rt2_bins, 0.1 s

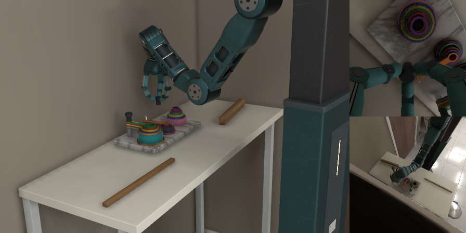R 525 -62 124, 0 -1 -100, -49 87 -1, 19, tips 0 -18 151, 15 9 151, -15 9 151. Base. Camera -588 1151 590, 62 -72 -31, -77 -64 -3

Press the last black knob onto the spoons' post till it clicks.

0 130 143 125 128 128 128 248 128 128 128 128 128 128 128 128 128 128 128 128
